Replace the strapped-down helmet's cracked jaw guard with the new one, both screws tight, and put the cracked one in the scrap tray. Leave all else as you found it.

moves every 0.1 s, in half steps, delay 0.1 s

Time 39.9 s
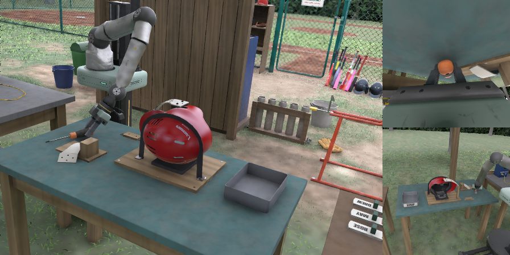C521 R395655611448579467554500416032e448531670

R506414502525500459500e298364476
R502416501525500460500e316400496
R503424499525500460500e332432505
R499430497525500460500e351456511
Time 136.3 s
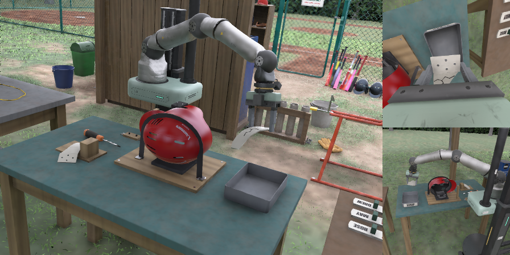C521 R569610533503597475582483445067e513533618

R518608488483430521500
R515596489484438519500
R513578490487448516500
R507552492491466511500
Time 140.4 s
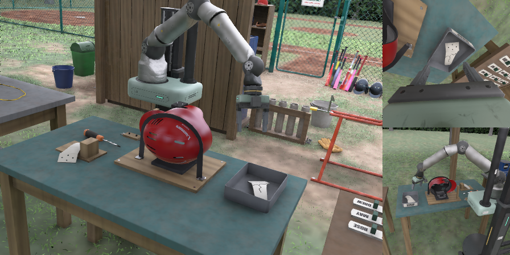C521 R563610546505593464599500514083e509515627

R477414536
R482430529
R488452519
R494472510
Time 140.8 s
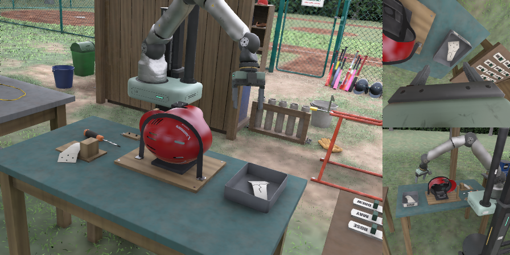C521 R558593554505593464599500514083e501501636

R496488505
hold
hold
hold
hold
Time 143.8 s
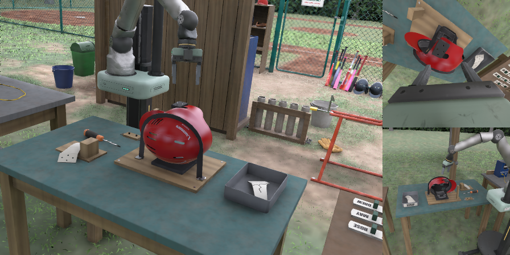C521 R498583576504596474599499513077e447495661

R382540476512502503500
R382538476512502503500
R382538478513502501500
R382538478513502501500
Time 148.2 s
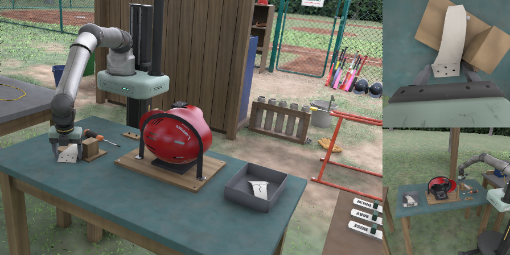C521 R393658558497597523600501508077e401551619

hold
hold
hold
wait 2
R500490500500500500490
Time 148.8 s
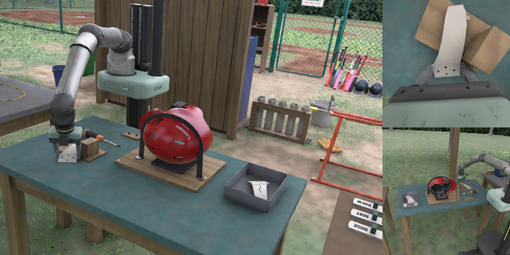C521 R393658558497597523600501508067e401551619

R500476500
R500458500499498497500
R500440500497494497500
R501410498496486494500
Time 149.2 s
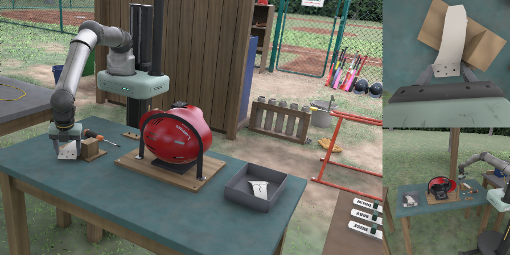C521 R393653558498597522600500508067e401547620

R503390497495480491500
R506384500495480491500
R516390502493480491500
R536404506492478493500
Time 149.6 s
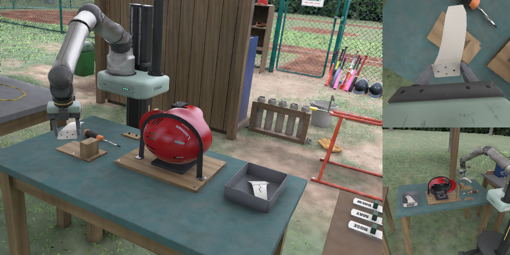C521 R394631557501598518598496521067e399530626

R554418511494478493500
R576434516494480493500
R591448520492480493500
R605458523492478493500
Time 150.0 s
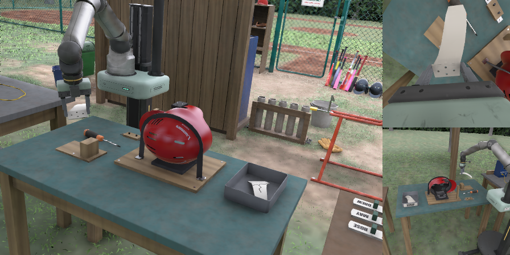C521 R405613560504599512593492537067e402516634

R611464526492478493500
R615466525492480493500
R615464525491480494500
R615464525491478494500
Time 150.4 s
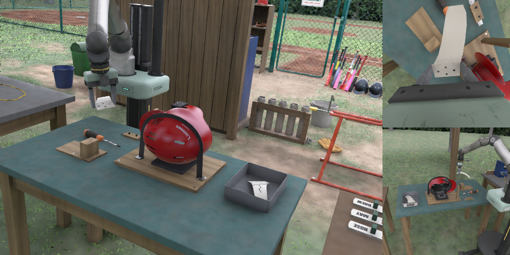C521 R430604565508599507585490552067e410506641

R615466525491478494500
R612466526491480494500
R615464525491480494500
R615464525491478494500
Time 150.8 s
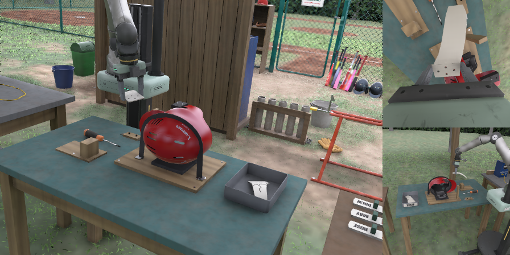C521 R455597570511599501575491566067e418500646

R613466524489478495500
R612468526489478495500
R607476524491480496500
R586504518491480496500
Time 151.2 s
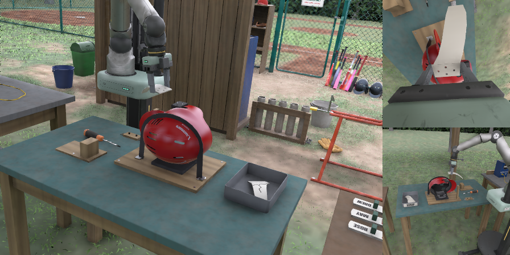C521 R480589576514599496562494578067e427497650

R562532512489480495500
R532550506491484496500
R512550503494488498500
R502530501
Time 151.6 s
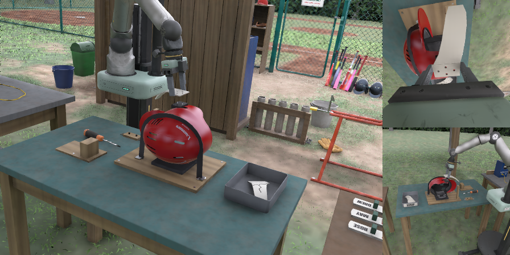C521 R494594579518598491551499586067e432499649

R500510500
hold
hold
hold
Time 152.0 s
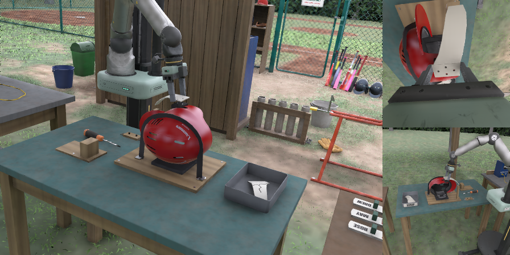C521 R495598579518598490548500587067e433501647

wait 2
R498508499497500501500
R499516497
R501518498
R501516498
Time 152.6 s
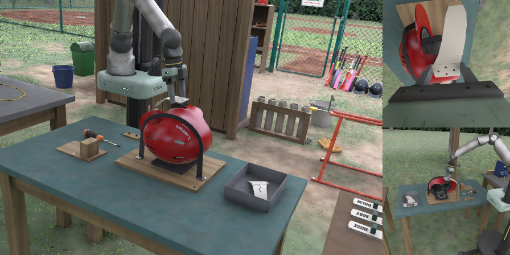C521 R495601579518598489548501587067e433501647

R500514500
R500512500
R500508500
hold
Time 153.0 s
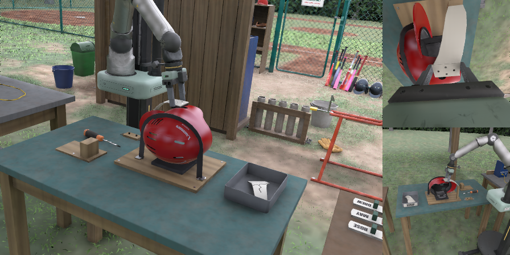C521 R495603578518598489548501587067e433502646

hold
R499502502500500500514
hold
hold
hold
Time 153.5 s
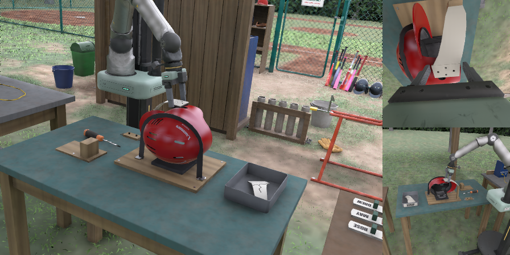C521 R495604579518598489548501587081e433502646

R501492498
R501476498
R489462511499496502500
R467456528498490504500
R444454546500486504460
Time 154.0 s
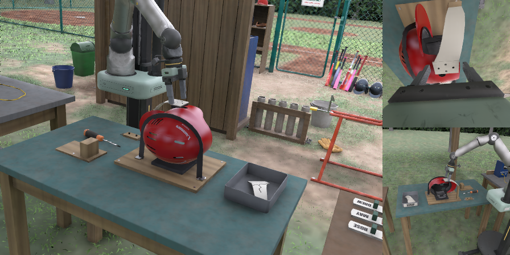C521 R494599579518598489547501588081e432500648

R425460562501482507460
R418472570501478509460
R419488571501476509473
R425512562501476507500
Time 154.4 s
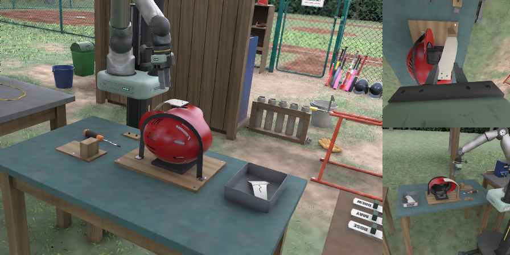C521 R479590592514599491535503594024e423489660

R432536555501478507500
R442562548501478507500
R450584542501476507500
R454600538501476507500
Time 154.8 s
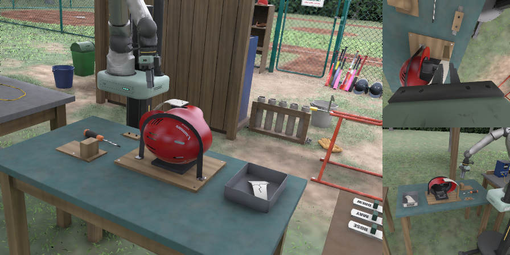C521 R464598604510599493518505598014e417484667

R458606535501478507500
R460606535501478507500
R459606537501478507500
R457606537501478507500
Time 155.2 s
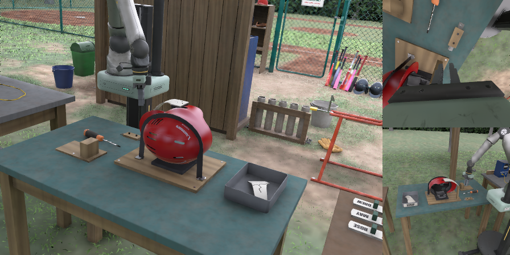C521 R454621612506600496500504600014e417490658

R458608535501476507500
R460600534502478505500
R466586530502482505500
R474564522502486505500
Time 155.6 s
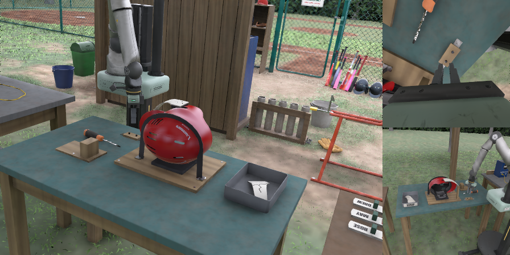C521 R446641619502600498484502599014e422501645

R483542515501492503500
R490522509500496500500
R497508503
R500502500
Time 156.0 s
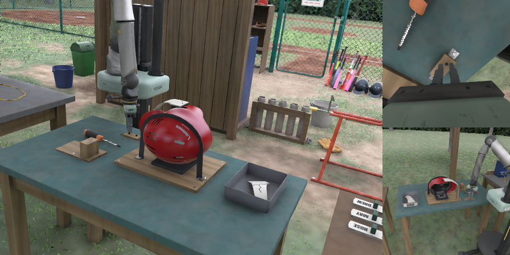C521 R441654624501600500475500597014e428507640

hold
hold
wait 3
R500506500
R500514500
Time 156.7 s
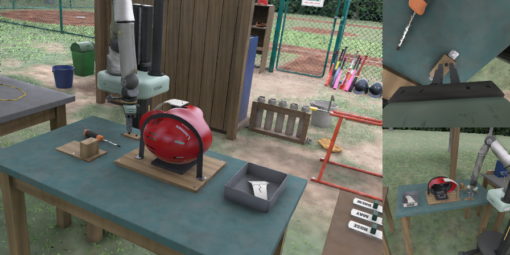C521 R441655624500600500475500597014e428507640

R500516500
R500512500
R500506500
hold
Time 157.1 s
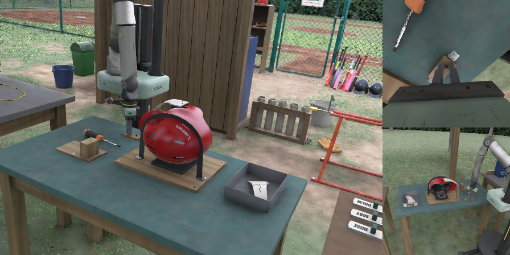C521 R441657624500600500475500597014e430510638

hold
R500500500499500502485
hold
hold
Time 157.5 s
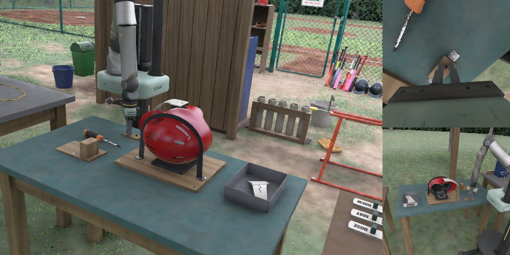C521 R441658624500600500475500597008e431510638

hold
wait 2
R501486498
R503464497500498500500
R512430492501492498500
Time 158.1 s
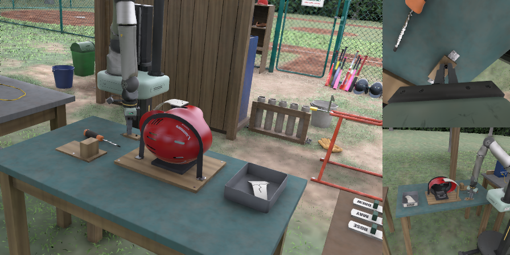C521 R441656624500600499475500597008e431509639

R521400485501486498500
R525384480502484501500
R527382481502484501500e451440567
R527382481500484500500
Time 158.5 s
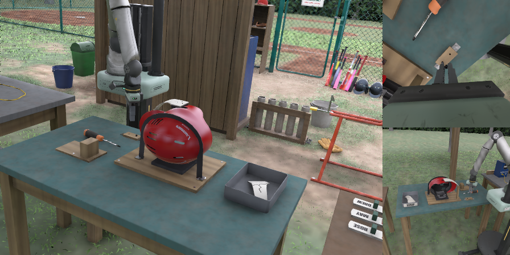C521 R445637621500600500467500594008e418496650

R530382480500482500500
R534390475500476500500
R540400471501470498500
R548414466503460499500
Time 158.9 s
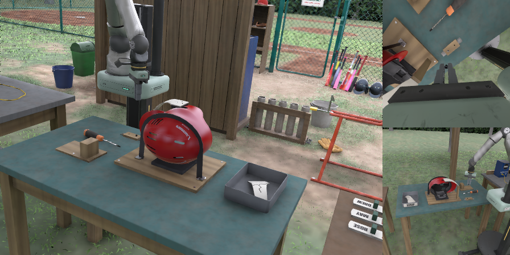C521 R452611616500600499453500588008e412486664

R556428458502450501500
R567444452500440500500
R576456447498430499500
R582472441500420500500
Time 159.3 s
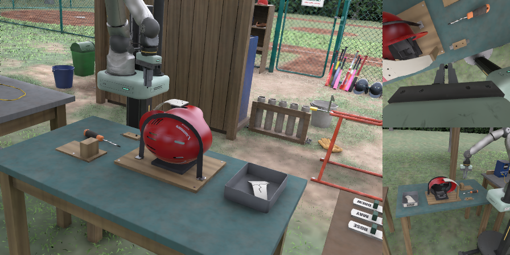C521 R464595608500600500424500565008e412487663

R590484433500412500500
R594492428499406497500
R595496431499404497500
R586504438498402499500
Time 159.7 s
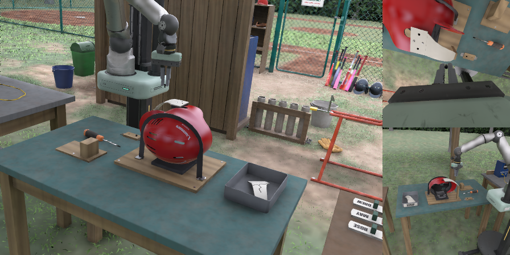C521 R483590593500600501400500505008e417500646

R573516448498404499500
R546526467498418499500
R519532486498436499500
R505520498498464499500
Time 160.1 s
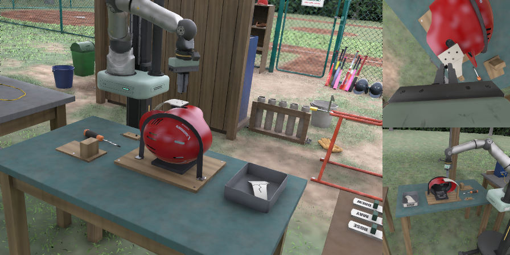C521 R498593582500600500420500440008e426516633

hold
R500502500
R498500499500500500500
hold
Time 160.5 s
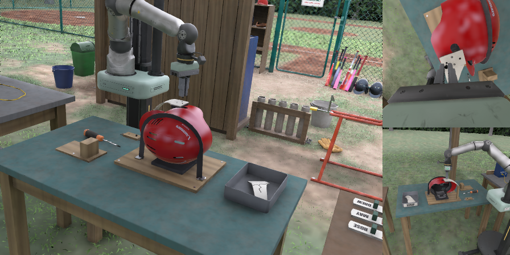C521 R499596582500600500431500428008e426518632

R500500500
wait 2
R500506500
R499512502
R499514502
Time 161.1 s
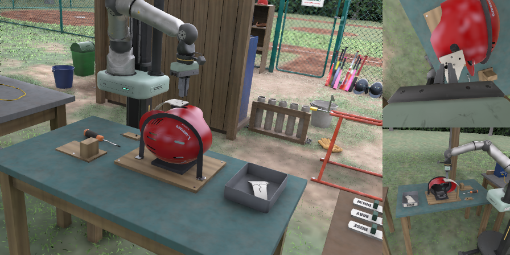C521 R499596582500600500431500428008e426518632

R500514500
R500514500
R500512500
R500510500
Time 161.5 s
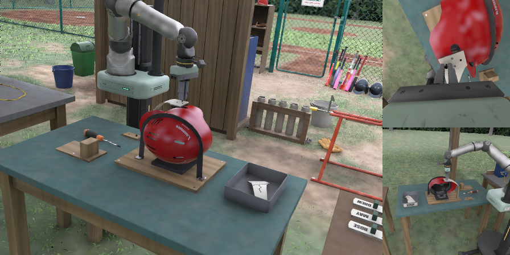C521 R499599582500600500431500428008e426519631

R500508500
R500506500
hold
hold
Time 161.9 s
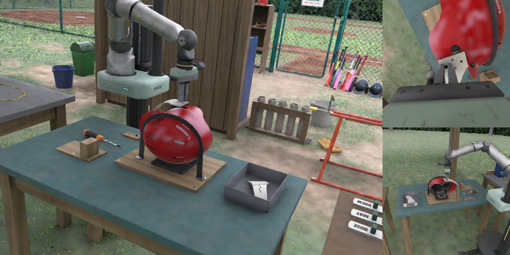C521 R499601582500600500431500428008e426519631

R500500500500546500500
R500500500502590501500
R500500500502604501500
R500502500500606500500
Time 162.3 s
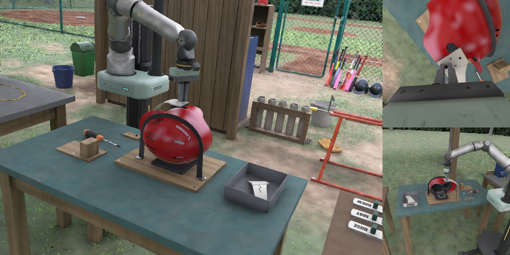C521 R499601582500600500411500455008e428518632

R500502500500606500500
R500502500500606500500
R500502500499608502500
R500502500501608503500
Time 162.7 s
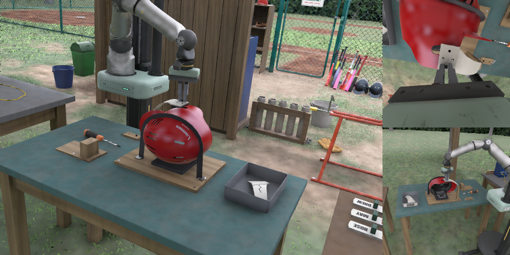C521 R499601582500600500406500533008e432513636

R500502500502606501500
R500502500500606500500
R500502500500606500500
R499502502500606500500
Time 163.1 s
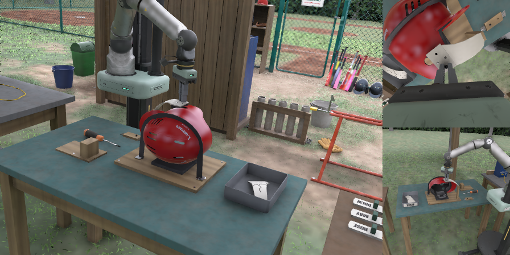C521 R499601582500600500459500591008e437510640

R499502502500606500500
R499502502502608501500
R499502502502608501500
R499502502502606501500
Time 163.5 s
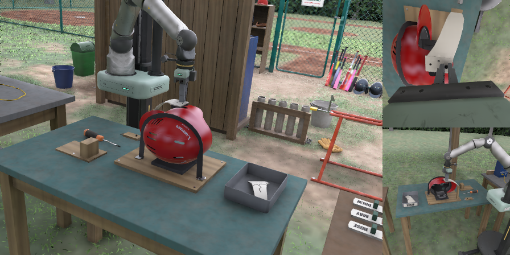C521 R499601582500600500539500592008e442508644

R499502502502606501500
R499502502502606501500
R499502502500606500500
R499502502500606500500
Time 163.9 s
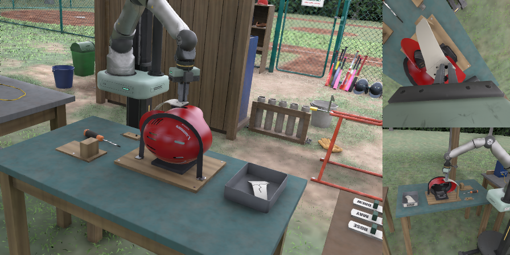C521 R499601582500600500594500535008e448506647

R499502502502608501500
R499502502502606501500
R499502502502606501500
R499502502500606500500
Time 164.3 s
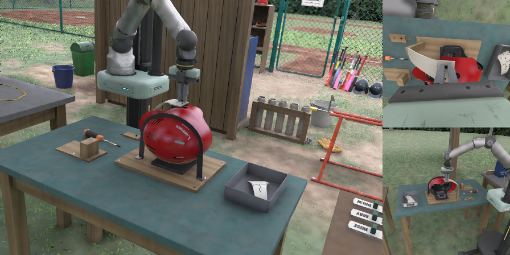C521 R499601581500600500590500456008e453506651

R499502502500606500500
R499502502502608501500
R499502502502608501500
R499500502500606500500
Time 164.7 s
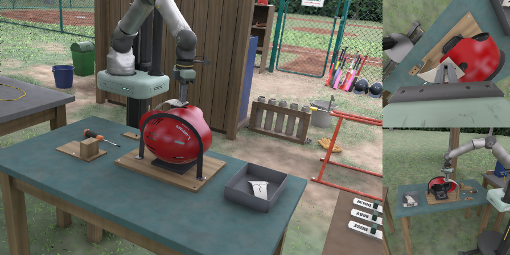C521 R499601582500600500529500404008e458506654

R499500502499606502500
R500498500502606501500
R500498500502606501500
R500496500500600500500
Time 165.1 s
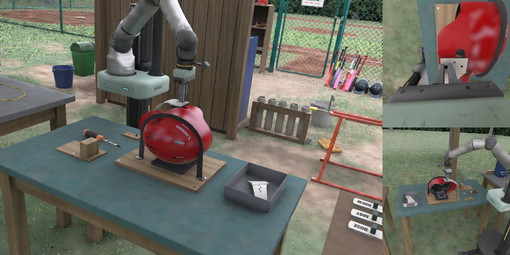C521 R499601582500600500451500413008e464507657

R500496500499562502500
hold
R500496500500502500500
hold
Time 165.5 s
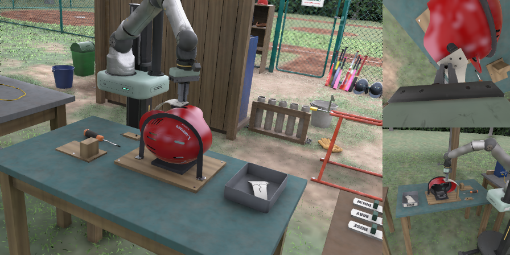C521 R499601582499600500416500445008e467508659

R500500500
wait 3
R500498500500456500510
R502496501500410500507
R500498500500394500500
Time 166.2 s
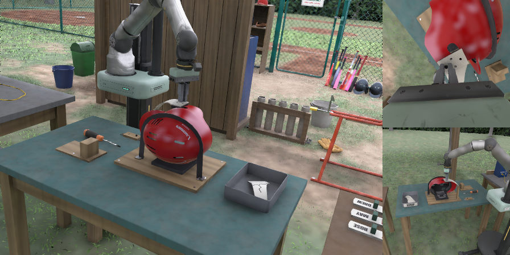C521 R499601582500600500424500435017e466508659

R500500500501394498500
R500500500501392498500
R500500500500392500500
R500500500500392500500
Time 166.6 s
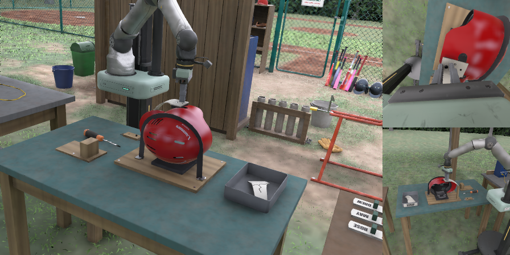C521 R499600582500600500496500400015e460506655

R500500500500394500500
R500500500500394500500
R502500501500392500500
R500500500500392500500
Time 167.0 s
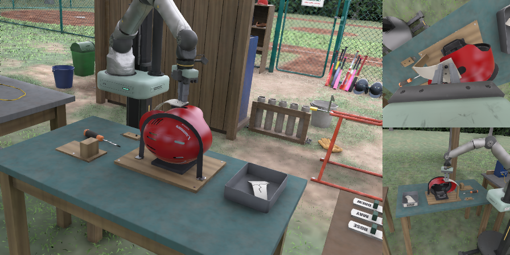C521 R499600582499600500570500428015e455506652

R498500499500394500500
R500500500501394498500
R500502500500392500500
R500502500500392500500
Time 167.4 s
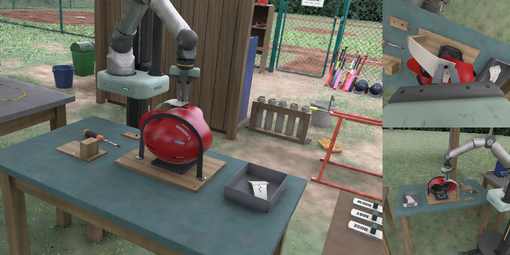C521 R499600582500600500600500502015e450506649

R500500500500392500500
R500500500500394500500
R500500500500394500500
R500500500500392500500
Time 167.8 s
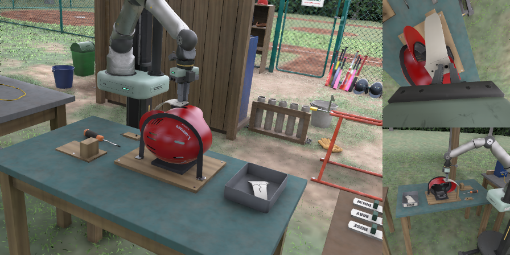C521 R499601582500600500567500574015e445507645

R498500499500392500500
R500502500500392500500
R500502500500394500500
R500500500500394500500
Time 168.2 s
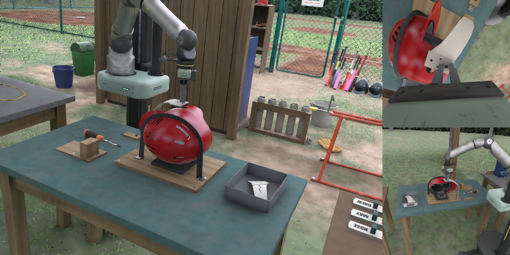C521 R499601582500600500491500600015e439509641

R500500500500394500500
R500500500500392500500
R500500500498392499500
R500500500498394499500
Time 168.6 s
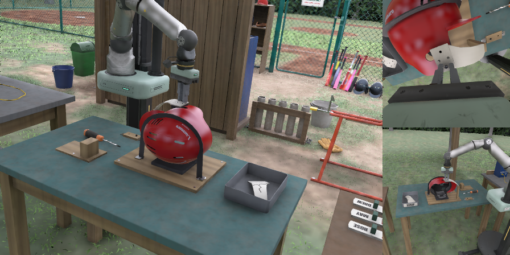C521 R499601582499600500421499562015e435512638

R500502500500394500500
R500500500500392500500
R500500500500392500500
R500500500500394500500
